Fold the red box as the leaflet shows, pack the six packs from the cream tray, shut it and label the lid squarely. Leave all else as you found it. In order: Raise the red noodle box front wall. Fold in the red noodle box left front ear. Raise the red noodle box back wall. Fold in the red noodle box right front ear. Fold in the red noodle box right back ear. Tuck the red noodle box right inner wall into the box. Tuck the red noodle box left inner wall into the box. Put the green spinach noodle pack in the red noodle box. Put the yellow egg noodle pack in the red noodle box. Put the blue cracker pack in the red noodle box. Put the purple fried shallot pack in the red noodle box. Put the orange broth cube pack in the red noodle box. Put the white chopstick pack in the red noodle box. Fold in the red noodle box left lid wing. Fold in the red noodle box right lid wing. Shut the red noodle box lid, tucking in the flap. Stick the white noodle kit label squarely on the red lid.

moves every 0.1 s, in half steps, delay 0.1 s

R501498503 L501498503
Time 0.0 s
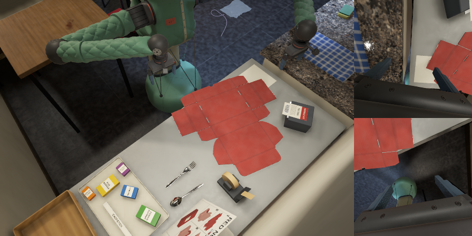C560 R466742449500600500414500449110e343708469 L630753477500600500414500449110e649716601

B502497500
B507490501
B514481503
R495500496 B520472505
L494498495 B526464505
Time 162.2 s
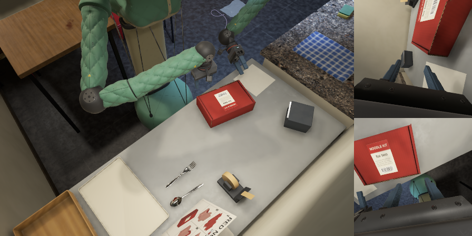C560 R510743439501600499409500458060e392707398 L579757473539533414487595530061e627695615

R386454481e387466497 L580480523504500502500
R394458481e398466502 L527492508
R430472486
R470490493
hold
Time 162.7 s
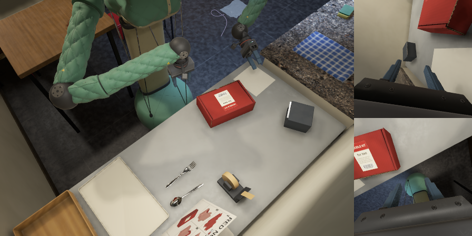C560 R490735436501600500409500458060e371700398 L589755476539534414486594531061e627687623

hold
hold
hold
L493494501
R494498499 L493496501
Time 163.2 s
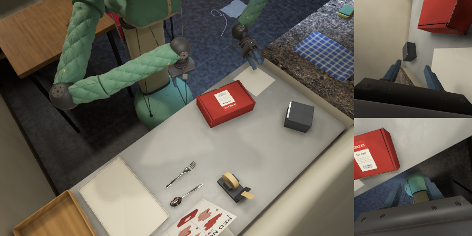C560 R490735436500600500409500458060e371700398 L589755476539534414486594531061e627687623

hold
L497498501
hold
hold
hold
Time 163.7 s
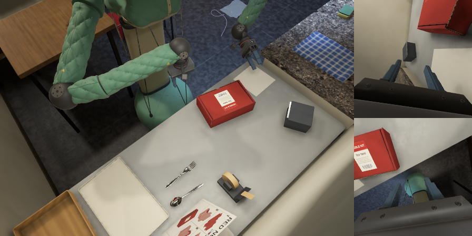C560 R490736436500600500409500458060e371700398 L589755476539534414486594531061e627687623

hold
hold
hold
hold
hold
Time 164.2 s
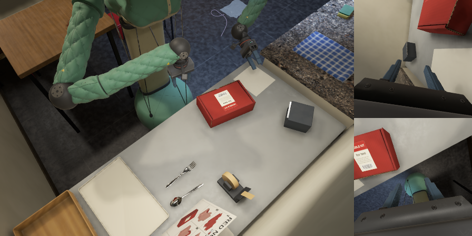C560 R490736436500600500409500458060e371700398 L589755476539534414486594531061e627687623

hold
hold
hold
hold
hold
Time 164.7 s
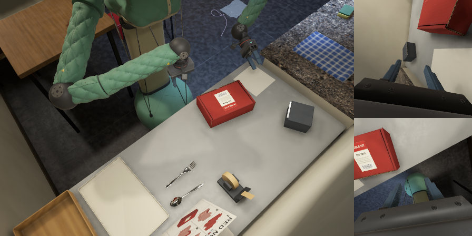C560 R490736436500600500409500458060e371700398 L589755476539534414486594531061e627687623

done
